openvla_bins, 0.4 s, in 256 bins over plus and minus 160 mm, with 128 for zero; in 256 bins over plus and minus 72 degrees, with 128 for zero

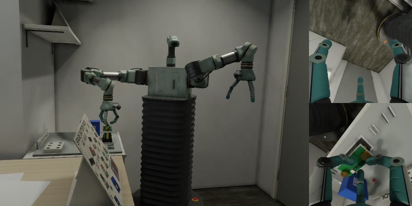R -287 131 1582, -3 99 14, -90 3 -43, 30, tips 0 -22 132, 20 12 132, -20 12 132. L 467 -27 1337, -3 99 13, -93 -8 35, 142, tips 0 82 147, 71 -41 147, -71 -41 147. Base. Camera 470, 3 -99 -13

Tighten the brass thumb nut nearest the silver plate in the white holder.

130 133 119 130 69 120 53 128 128 128 128 128 128 128 128 128 128 128 128 128 128 128 255 128 128 128 128 128 128 128 128 128 128 128 128
